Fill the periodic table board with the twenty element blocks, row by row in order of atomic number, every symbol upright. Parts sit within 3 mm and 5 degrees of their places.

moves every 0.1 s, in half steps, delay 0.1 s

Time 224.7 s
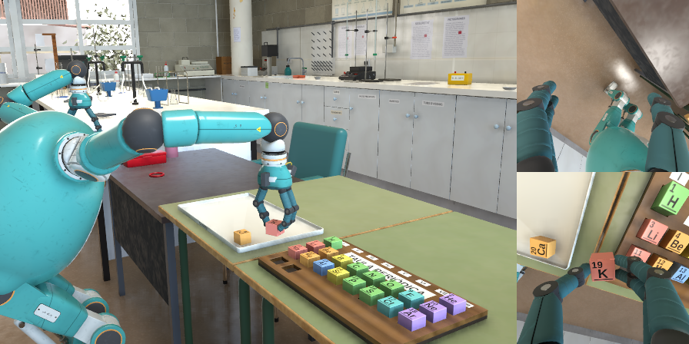C513 R509601535500600500576500435031t500476646i512523647m488524646e440537508 L325567732500600500597500475126t500575645i512426647m488426647e263543710

R509526428500552500500
R504524456497530500500
R502518477499514499500
R501510493
R501504499
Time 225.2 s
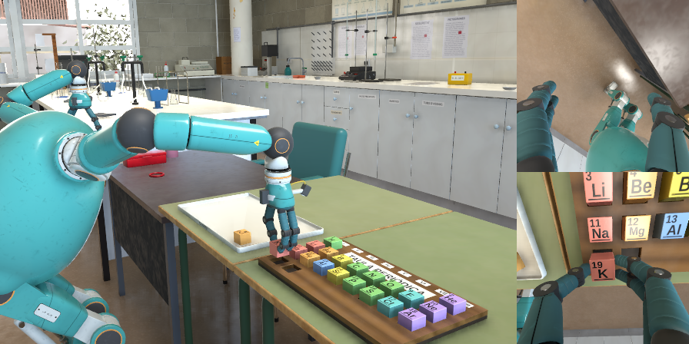C513 R510607520500600500549500413031t500476646i512523647m488524646e438536506 L325567733500600500597500475126t500575645i512426647m488426647e263543710

hold
R499502501
hold
R500500500
hold
hold
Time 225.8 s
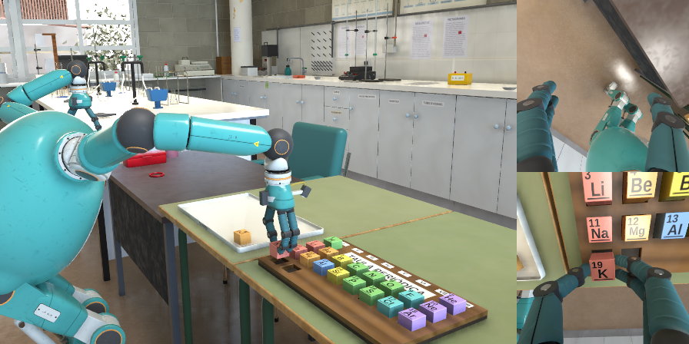C513 R510607520500600500549500413031t500476646i512523647m488524646e438536506 L325567733500600500597500475126t500575645i512426647m488426647e263543710

Rt500506498i500495498m500497500
R500504500500502500500t500511496i500491497m500494499
R499506501500504500500t500514495i500489496m500491498
R499508501
R500508500
R500508500i500489497
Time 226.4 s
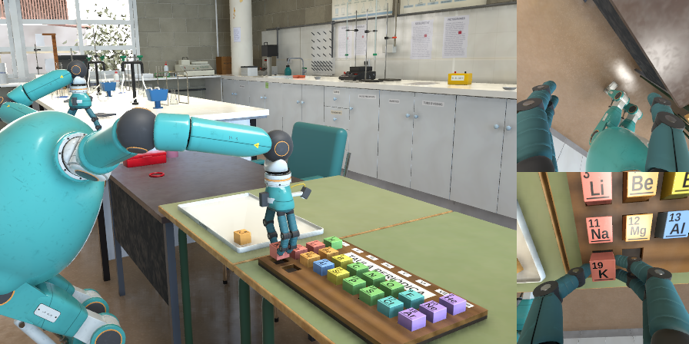C513 R510609520500600500548500412029t500477645i512523646m488523647e438536506 L325567733500600500597500475126t500575645i512426647m488426647e263543710

R500508500
R500508500
R500508500
R500508500
R500508500
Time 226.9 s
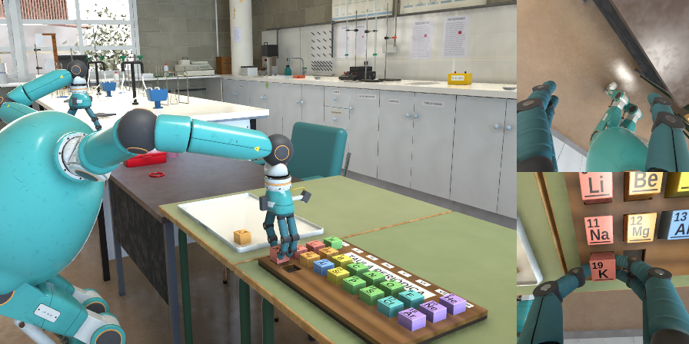C513 R510611520500600500548500412029t500477645i512523646m488523647e438537507 L325567733500600500597500475126t500575645i512426647m488426647e263543710

R500508500t500510497i500491498m500493498
R503510500t500509497i500492498m500494498
Rt500508498m500495499
R500500500
R500496500
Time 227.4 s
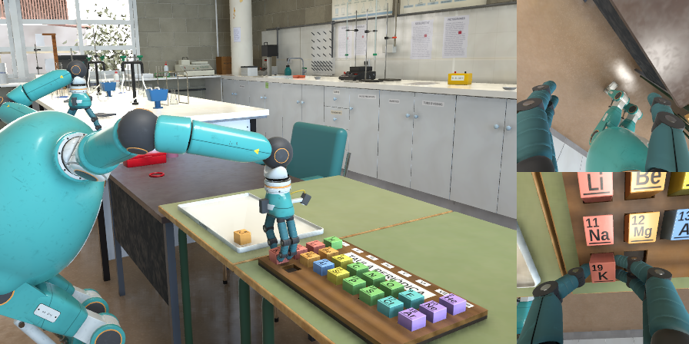C513 R510612520500600500548500412029t500476645i512523646m488523646e438537507 L325567733500600500597500475126t500575645i512426647m488426647e263543710

hold
hold
hold
hold
R500494500t500510497m500494498
R500488500t500513496i500489497m500491498
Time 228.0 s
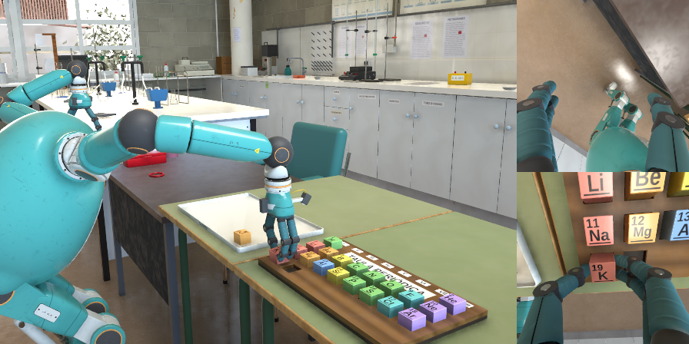C513 R510612520500600500548500412030t500476645i512523646m488523647e438537507 L325567733500600500597500475126t500575645i512426647m488426647e263543710

R501486499
R501490499
hold
R500498500m500491497
hold
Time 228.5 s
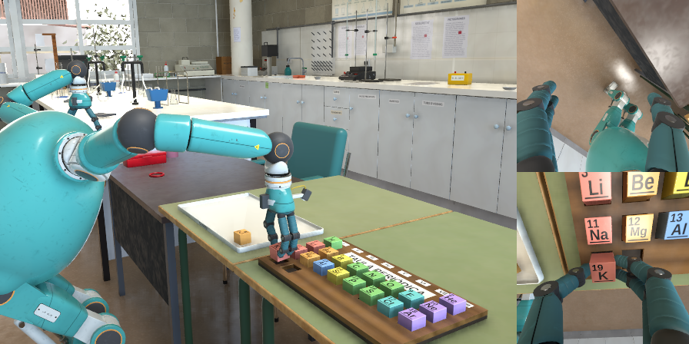C513 R510609520500600500548500412029t500477645i512523646m488523647e438536507 L325567733500600500597500475126t500575645i512426647m488426647e263543710

hold
hold
R499500501499500504500
R499500501496500507500
R501502504492500509500
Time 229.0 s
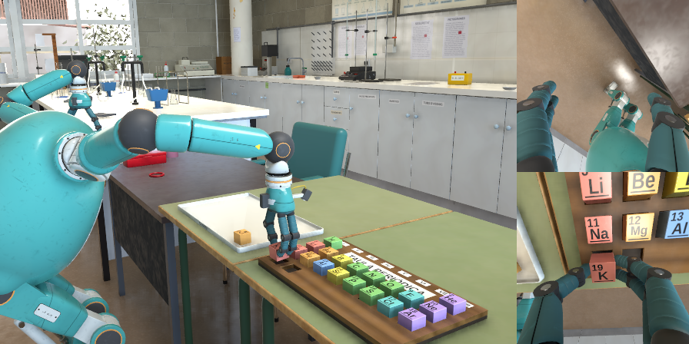C513 R510609520498600499548500412029t500477645i512523646m488523646e438537507 L325567732500600500597500475126t500575645i512426647m488426647e263543710

R501504504490500510500
R500506503494500509500
R501506501
R500506500
R500508500
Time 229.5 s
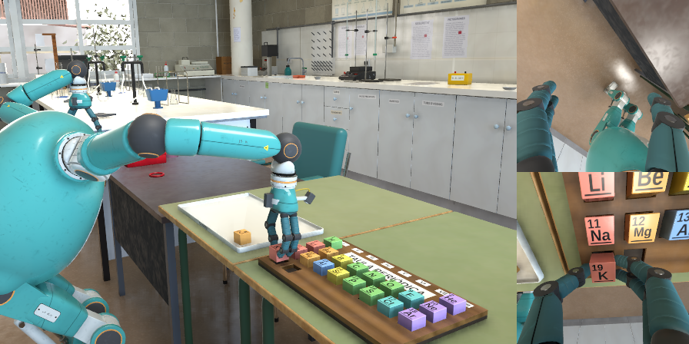C513 R510610521492600494548499412029t500477645i512523646m488523646e443540509 L325567733500600500597500475126t500575645i512426647m488426647e263543710

R500508500
R500508500
R500508500t500507498i500494499m500495499
R500508500t500499500i500499500m500499500
R500506500t500501500i500499500
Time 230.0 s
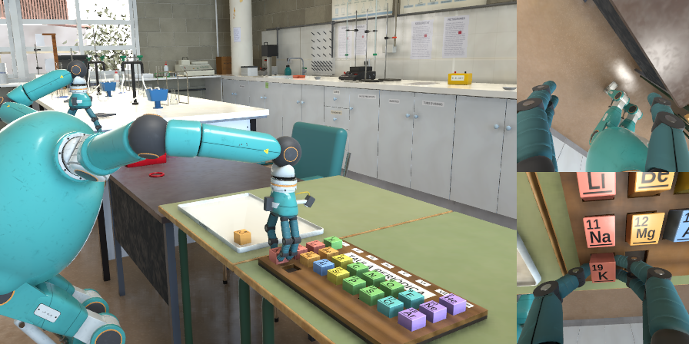C513 R510613521492600494548499412030t500477645i512523647m488523647e443540509 L325567733500600500597500475126t500575645i512426647m488426647e263543710

Rt500501500m500499500
hold
hold
Rt500503499
Rt500497499i500504499m500504499
hold
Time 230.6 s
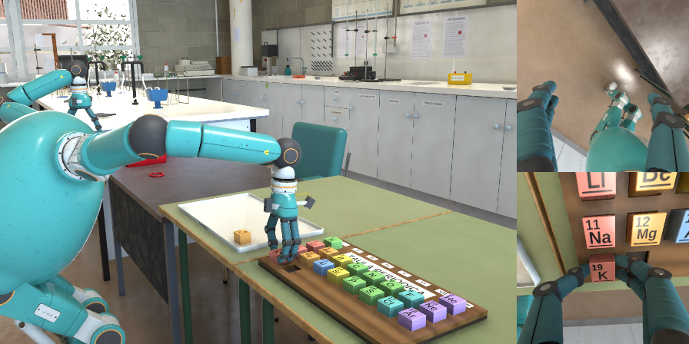C513 R510613521492600494548499412032t500475646i512524647m488524647e443540509 L325567733500600500597500475126t500575645i512426647m488426647e263543710

Rt500496499i500504499m500504499
Rt500498500i500502500m500501500
hold
Rt500500501
R500496500
R500488500
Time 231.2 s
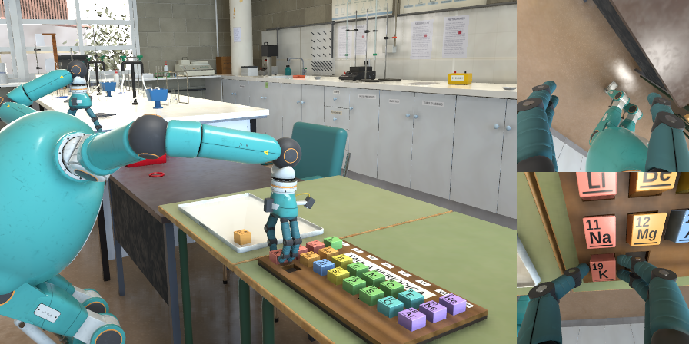C513 R510613521492600494548499412039t500471645i512528646m488527646e443540509 L325567733500600500597500475126t500575645i512426647m488426647e263543710

R500476500
R499468501
R493462510t500497500i500503501m500503501
R483462523500498500500
R471466544501496499500i500502500m500503500
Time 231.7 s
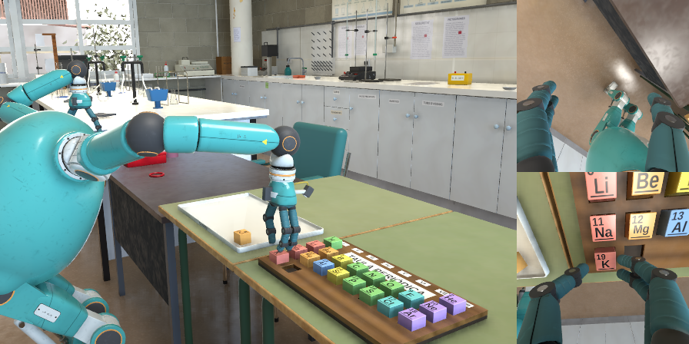C513 R509605522492600494548499412041t500470646i512529647m488528647e442539509 L325567732500600500597500475126t500575645i512426647m488426647e263543710

R459478569503496497500
R448490589504494496500
R438502601506492494500
R437512603506492494500
R441518596504494496500
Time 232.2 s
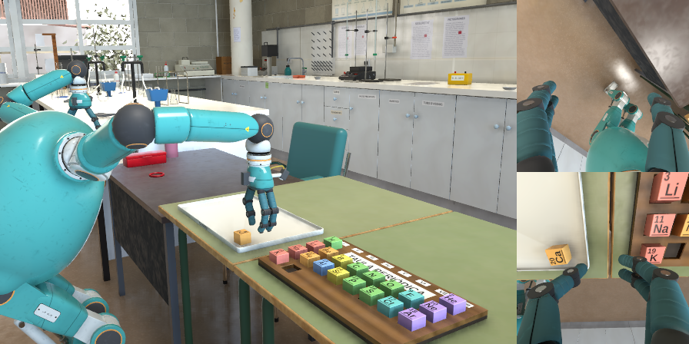C513 R496602544497600497553499415045t500469646i512530646m488531646e436534506 L325567733500600500597500475126t500575645i512426647m488426647e263543710

R452520579506496497500
R467518554504496499500
R481514531
R490508516503498500500
R497504506
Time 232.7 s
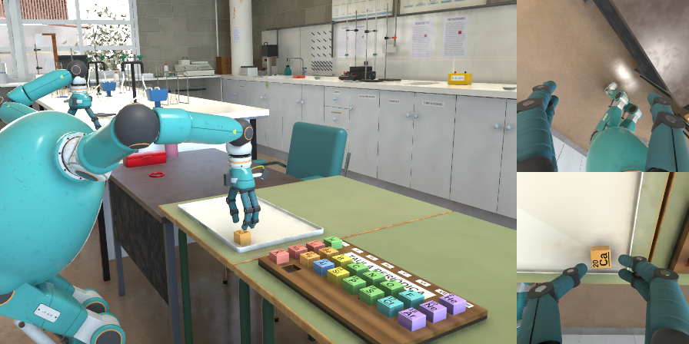C513 R487607560500600499556500417045t500469646i512530646m488531646e437534507 L325567733500600500597500475126t500575645i512426647m488426647e263543710

R500502500500500500500
hold
hold
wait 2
R501508501
R503518503
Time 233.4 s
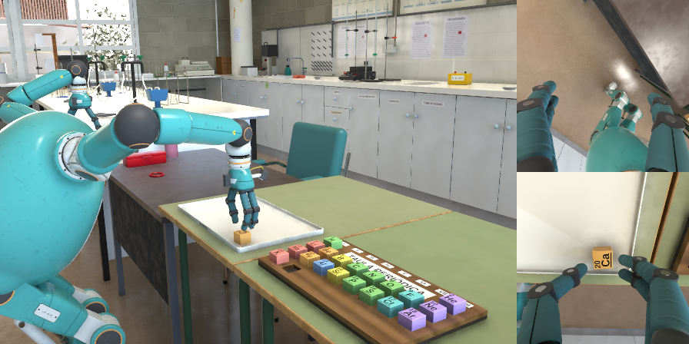C513 R486607560500600500556500417045t500469646i512530646m488531646e437534507 L325567733500600500597500475126t500575645i512426647m488426647e263543710

R504528501
R503532500t500503500i500497500m500496500
R500526500t500503499i500498500m500498500
R500518500t500503500i500497500m500497500
Rt500505500i500495500m500495500
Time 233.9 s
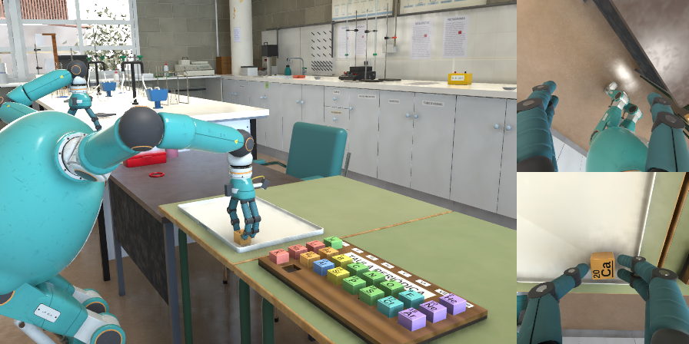C513 R487614561500600500556500417040t500471645i512528646m488528646e439535507 L325567733500600500597500475126t500575645i512426647m488426647e263543710

R500504500
Rt500505500i500495500m500495500
R500500500500498500500t500501500i500499500m500499500
Rt500503499i500498499m500498499
Rt500504498m500498499
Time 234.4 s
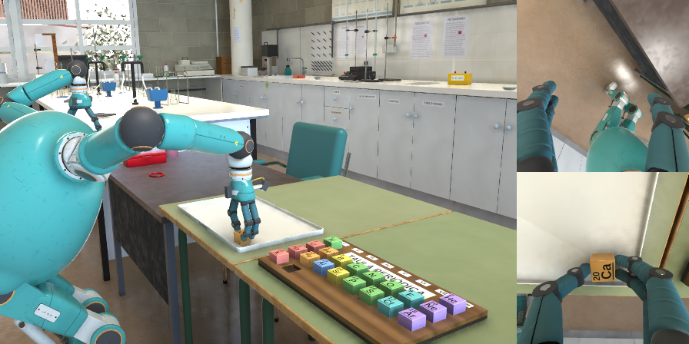C513 R487615561500600500557500418032t500475646i512524647m488524647e439536507 L325567733500600500597500475126t500575645i512426647m488426647e263543710

Rt500505498i500497499m500497499
Rt500504499
R500498500
R500496500
R500488500
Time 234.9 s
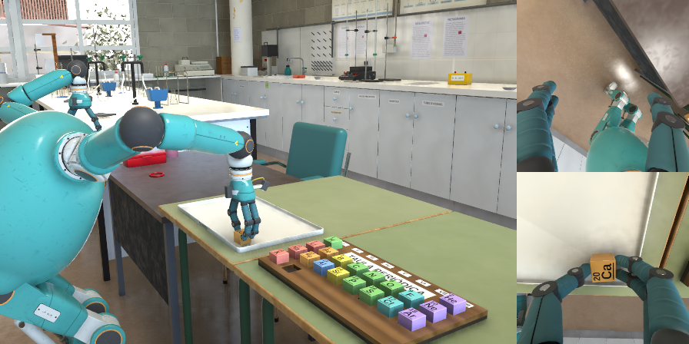C513 R487614561500600500557500418031t500476645i512524646m488524646e439536508 L325567733500600500597500475126t500575645i512426647m488426647e263543710

R500482500
R500474500
R500466500
R500460497500502500500e493502493
R501460493500504500500e491502492
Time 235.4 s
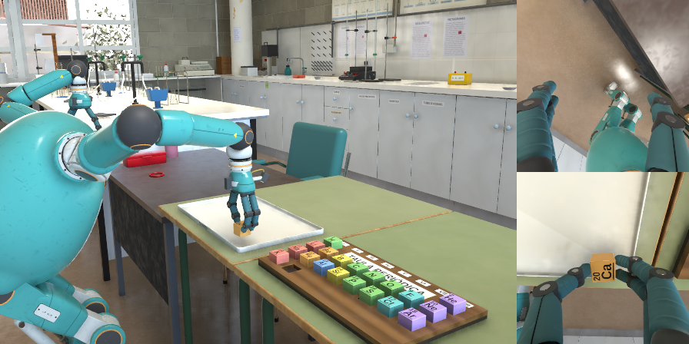C513 R487608561500600500557500418031t500476645i512524646m488524646e438534507 L325567733500600500597500475126t500575645i512426647m488426647e263543710

R510462481500514500500e489494495
R519468466500530500500e487490496
R532480444501552501500e486492495
R544490426501570501500
R551496410500584500500
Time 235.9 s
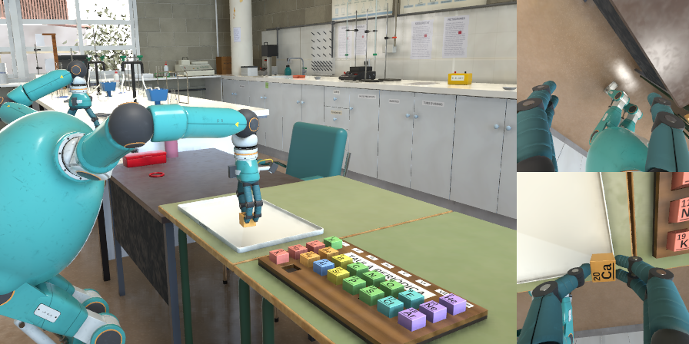C513 R492600551500600501530501405031t500476645i512524646m488524646e434533505 L325568733500600500597500475126t500575645i512426647m488426647e263543710

R556498401500590500500
R559502399500592500500
R559506399500592500500
R556514404499590501500
R551520413499584501500
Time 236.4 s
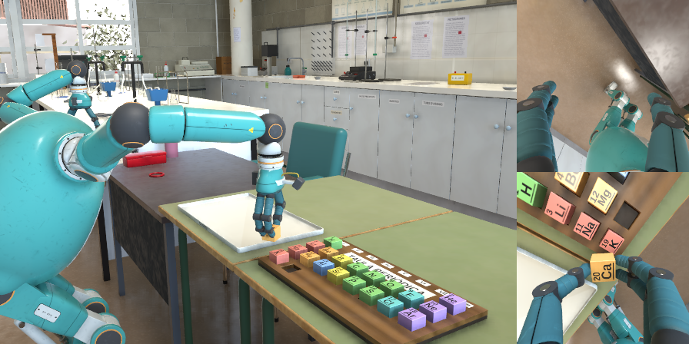C513 R508600524500600501448500414031t500476645i512524646m488524646e435533506 L325567733500600500597500475126t500575645i512426647m488426647e263543710

R541526429499570499500
R530528449499554499500
R518524470499532499500
R511518486499514499500
R504510496
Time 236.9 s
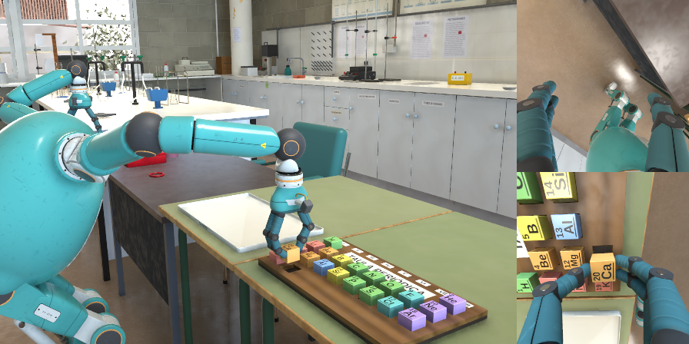C513 R516606509500600500413500450031t500476645i512524646m488524646e442539509 L325567732500600500597500475126t500575645i512426647m488426647e263543710

R500506500
hold
hold
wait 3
R501502499t500507499i500494499m500494499
R503504494t500511497i500491498m500490498
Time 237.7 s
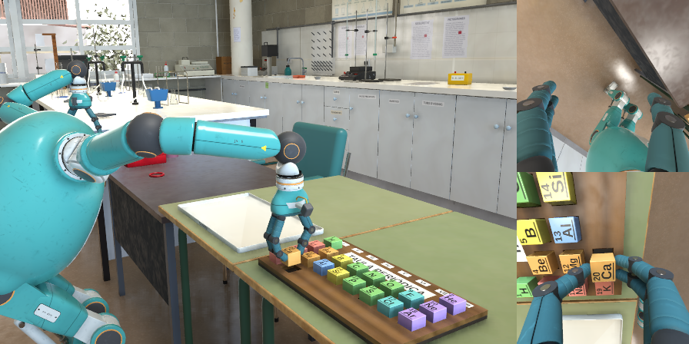C513 R516608509500600500413500451031t500476645i512524646m488524646e442539509 L325567733500600500597500475126t500575645i512426647m488426647e263543710

R503508494t500512496i500490497
R501508499t500513496m500490498
R500508500i500490498m500490497
R500508500
R500508500
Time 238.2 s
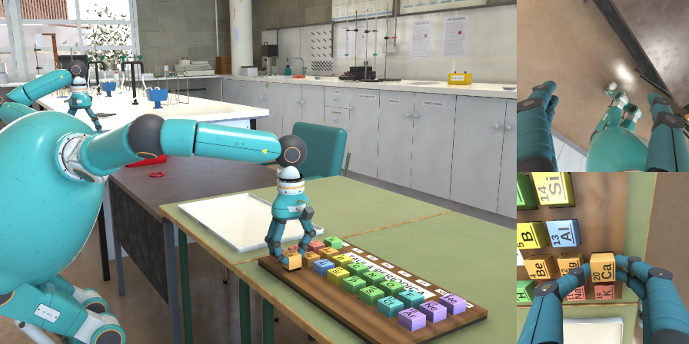C513 R517610508500600500413500451029t500477645i512523646m488523646e443540509 L325567733500600500597500475126t500575645i512426647m488426647e263543710

R500508500
R500510500t500510497i500492498m500492498
R500510500t500508498i500494498m500493498
R500508500t500507498m500495498
Rt500506499i500495499m500495499
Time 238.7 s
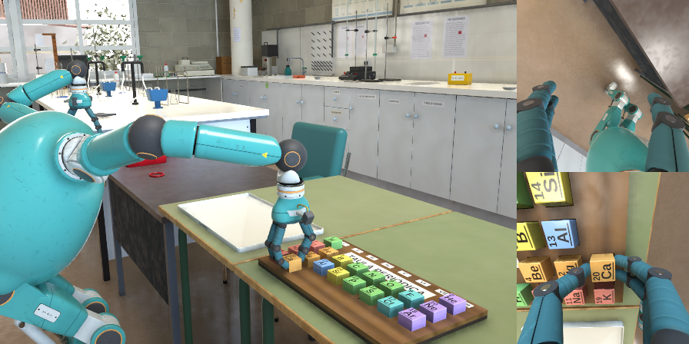C513 R517612508500600500413500451029t500476645i512523646m488523646e443540509 L325567733500600500597500475126t500575645i512426647m488426647e263543710

Ri500496499m500496499
Rm500495499
Rt500506498
Rt500503499i500498499m500498499
Rt500500499i500499500m500499500
Rt500498500i500501500m500502500
Rt500497500i500503500m500503500
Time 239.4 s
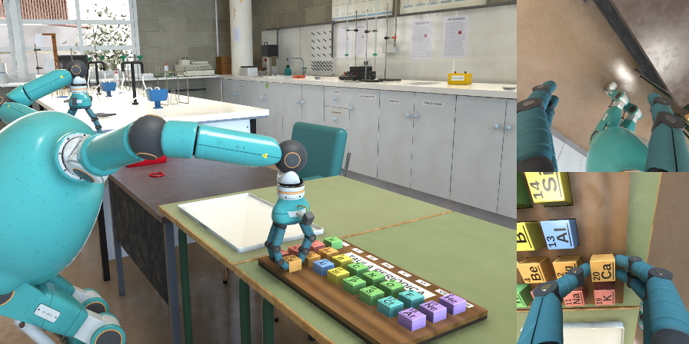C513 R517612508500600500413500451031t500475645i512524647m488524646e443540509 L325567733500600500597500475126t500575645i512426647m488426647e263543710

R500500500
hold
Rt500498500m500499500
R500500500t500497500m500499500
R500496500
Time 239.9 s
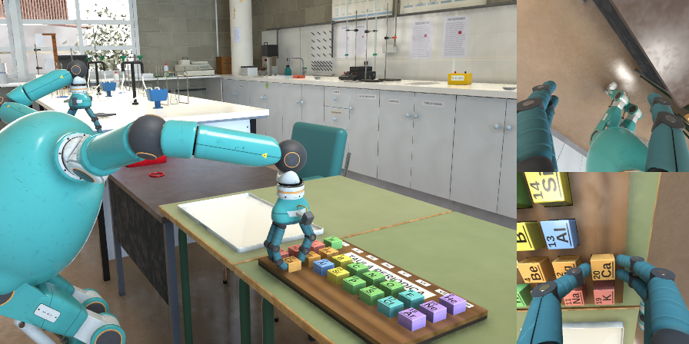C513 R516612508500600500413500451035t500474645i512527647m488526646e443540509 L325567733500600500597500475126t500575645i512426647m488426647e263543710

R500490500t500497501
R500478500
R499462499t500500501
R489448503t500492500i500508500m500509500
R472436512t500489499i500511500m500512500
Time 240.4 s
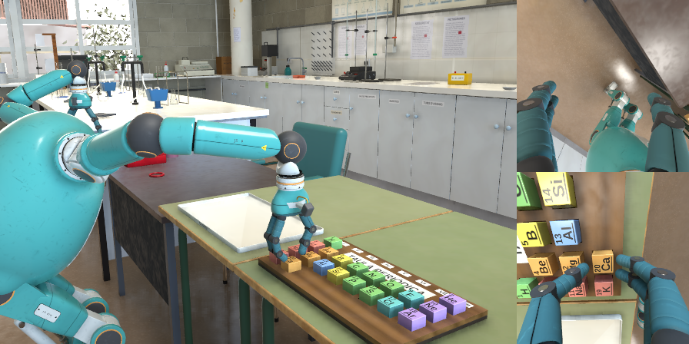C513 R516606508500600500413500451038t500471646i512527647m488526646e442539509 L325567733500600500597500475126t500575645i512426647m488426647e263543710

R449430523t500490499e452464478
R427428532i500506500e434456473
R412434540e423454473
R402444544e418458476
R407458544
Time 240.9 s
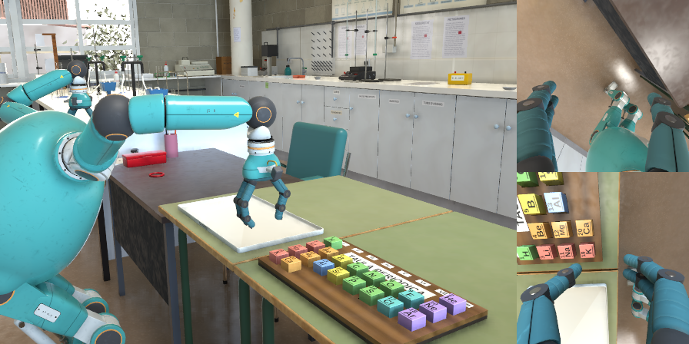C513 R499588517501600500413500451060t500461645i512537647m488537646e427529503 L325567733500600500597500475126t500575645i512426647m488426647e263543710

R424470535
R451482525e462474502
R479494513e483482506
R496500504
hold
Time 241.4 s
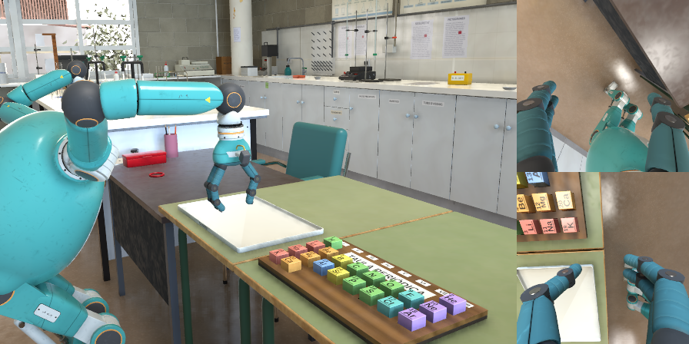C513 R485582524501600500413500451060t500461645i512538647m488537646e413521501 L325568733500600500597500475126t500575645i512426647m488426647e263543710

hold
hold
hold
hold
hold
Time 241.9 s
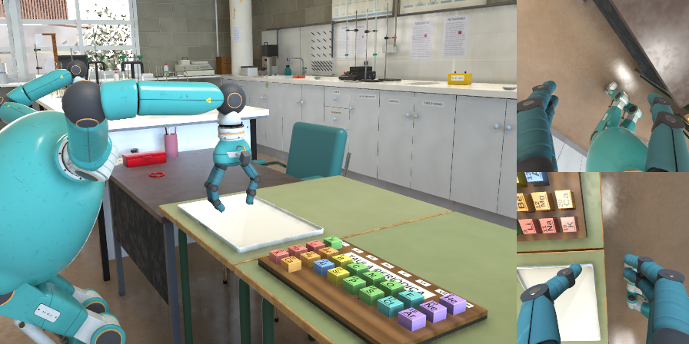C513 R485582524500600500413500451060t500461645i512538647m488537646e413521501 L325567733500600500597500475126t500575645i512426647m488426647e263543710

hold
hold
hold
hold
hold
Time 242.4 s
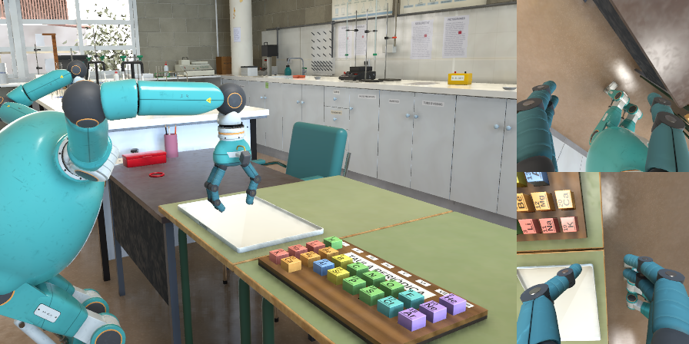C513 R485582524500600500413500451060t500461645i512538647m488537646e413521501 L325567733500600500597500475126t500575645i512426647m488426647e263543710

done
